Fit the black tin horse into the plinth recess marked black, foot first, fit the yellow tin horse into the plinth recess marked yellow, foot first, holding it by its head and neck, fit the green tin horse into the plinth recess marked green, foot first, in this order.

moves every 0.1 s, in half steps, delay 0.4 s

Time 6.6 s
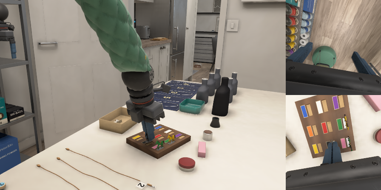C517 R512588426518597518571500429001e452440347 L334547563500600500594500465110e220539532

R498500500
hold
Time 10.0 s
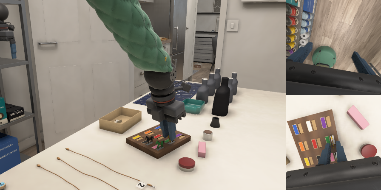C517 R527587425518597518571500429016e453446348 L334547563500600500594500465110e220539532

hold
hold
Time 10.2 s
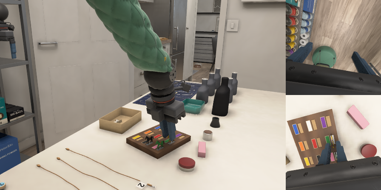C517 R527587425518597518571500429016e453446348 L333547563500600500594500465110e220539532

hold
hold
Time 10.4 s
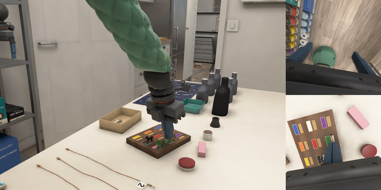C517 R527587425519597518571499429001e453446348 L334547563500600500594500465110e220539532

R498488500
R498482500
R494474500
R486470501
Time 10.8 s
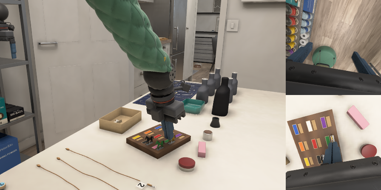C517 R527587425519597518571499429001e453446348 L334547563500600500594500465110e220539532

R472468502
R455470507
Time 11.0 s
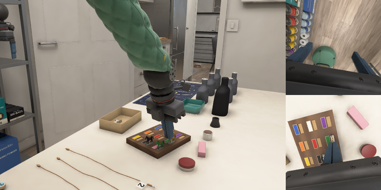C517 R527586425519597518571499429001e453445347 L334547563500600500594500465110e220539532

R439476512
R425484517
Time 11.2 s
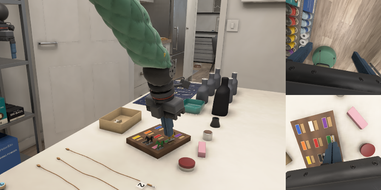C517 R527583425519597518571499429001e453443347 L334547563500600500594500465110e220539532

R425496515
R431506514
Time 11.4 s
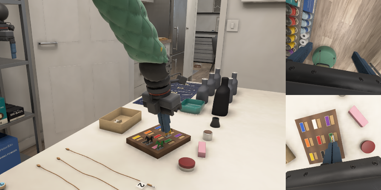C517 R523581426519597518571499429001e452440347 L334547563500600500594500465110e220539532

R445516511
R461520508502500502500
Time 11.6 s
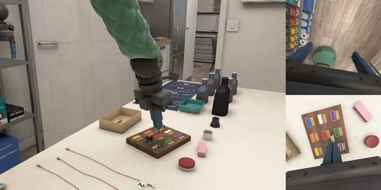C517 R516579428519597518571499429001e452435346 L334547563500600500594500465110e220539532

R478518503
R488512499
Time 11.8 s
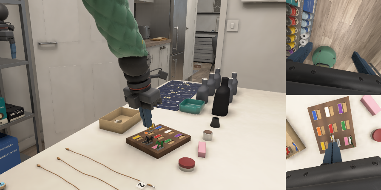C517 R509579429519597518571499429001e451432346 L333547563500600500594500465110e220539532

R494504500
hold
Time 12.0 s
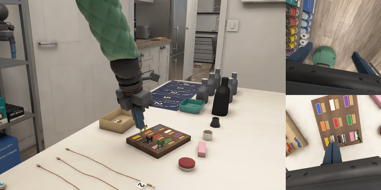C517 R504581431519597518571499429001e451433346 L334547563500600500594500465110e220539532

hold
hold
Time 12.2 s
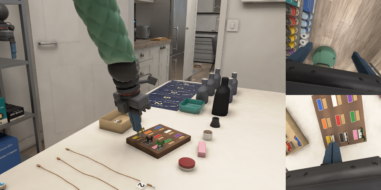C517 R502583431518597518571500429001e452434346 L334547563500600500594500465110e220539532

R498500498
R498506498
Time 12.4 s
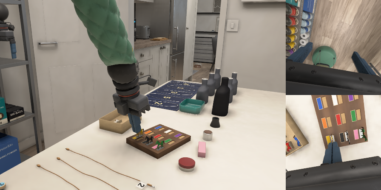C517 R502584431518597519571500429001e452435346 L334547563500600500594500465110e220539532

R498508498
R498504498
R498502498
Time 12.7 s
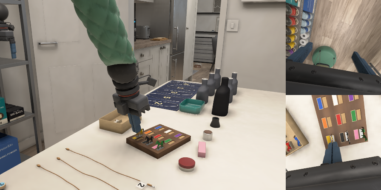C517 R502584431518597519571500429001e452435346 L334547563500600500594500465110e220539532

R496502500
hold
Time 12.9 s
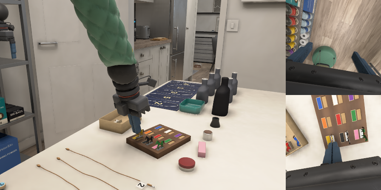C517 R502585431518597519571500429001e452436346 L334547563500600500594500465110e220539532

hold
hold
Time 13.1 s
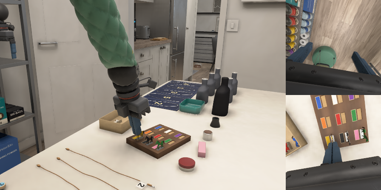C517 R502586431518597519571500429001e452437347 L334547563500600500594500465110e220539532

R498498498500500498523
hold
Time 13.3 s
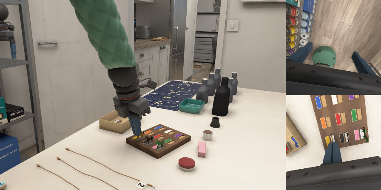C517 R502586431518597519571500429001e452437347 L334547563500600500594500465110e220539532

hold
hold
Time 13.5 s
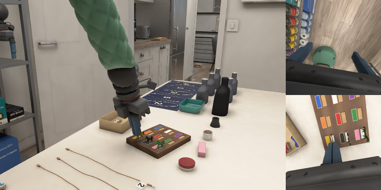C517 R502587431518597519571500429001e452437347 L334547563500600500594500465110e220539532

R496494500
R496488500
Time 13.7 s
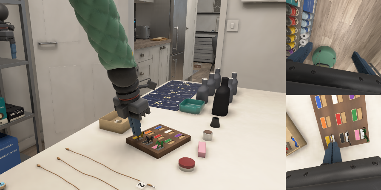C517 R502587431519596519571500429001e452437347 L334547563500600500594500465110e220539532

R498478498
R502468494
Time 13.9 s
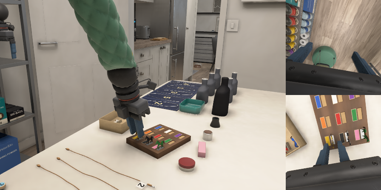C517 R502587431519596519571500429024e452438347 L334547563500600500594500465110e220539532

R509460491
R525460480
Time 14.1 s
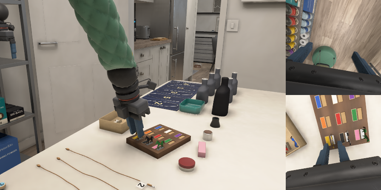C517 R502587431519597519571500429023e452437347 L334547563500600500594500465110e220539532

R542464467
R557476455
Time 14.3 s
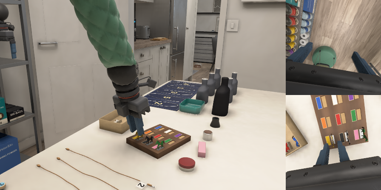C517 R502585431519596519571500429023e452436346 L334547563500600500594500465110e220539532

R557492455
R548508461
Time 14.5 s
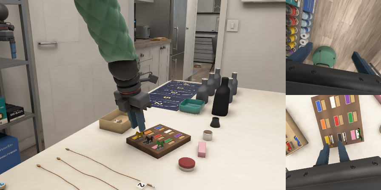C517 R504581430519596519571500429023e451432346 L334547563500600500594500465110e220539532

R536516472
R519518483
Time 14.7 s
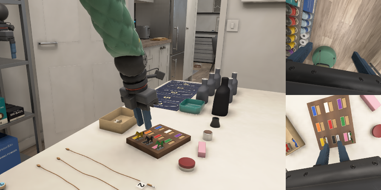C517 R509577426519596519571500429023e451429346 L334547563500600500594500465110e220539532

R506512492
R500504496
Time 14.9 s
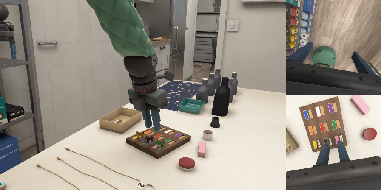C517 R516578421519596519571500429023e451429345 L334547563500600500594500465110e220539532

hold
hold
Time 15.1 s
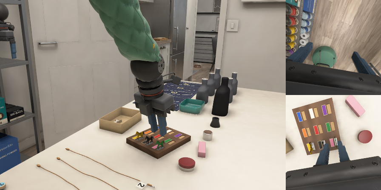C517 R519580418518597519571500429023e451431345 L334547563500600500594500465110e220539532

hold
R498502500
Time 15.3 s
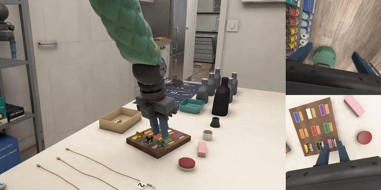C517 R520582418518597519571500429023e451433345 L334547563500600500594500465110e220539532

R500510500
R498524500
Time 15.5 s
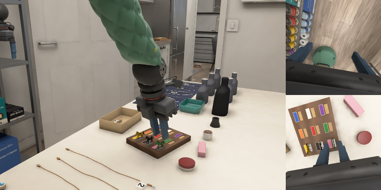C517 R520582418519596519571500429023e451433345 L334547563500600500594500465110e220539532

R498532500
R498528500
R498518500500500500492
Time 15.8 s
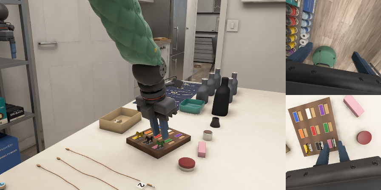C517 R520582418519596519571500429023e451434345 L334547563500600500594500465110e220539532

R496508500
R496502500
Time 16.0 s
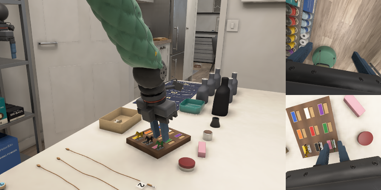C517 R520585418519596519571500429023e452436346 L334547563500600500594500465110e220539532

hold
hold
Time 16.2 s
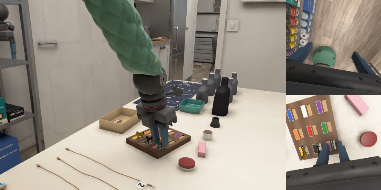C517 R520589418518597519571500429023e452439346 L334547563500600500594500465110e220539532

R498496498500500500484
hold
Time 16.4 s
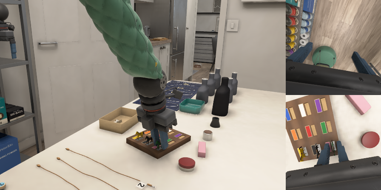C517 R520590418518597519571500429015e452441346 L334547563500600500594500465110e220539532

hold
hold
